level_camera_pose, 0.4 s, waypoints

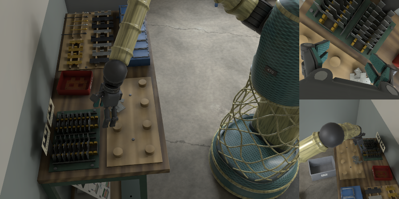R -197 962 783, -28 95 -11, -41 -1 91, 106. Camera 1038, -1 74 67, 100 1 0
R451741446472595489459499591106

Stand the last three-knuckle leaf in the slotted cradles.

R456743466520597514440500580106
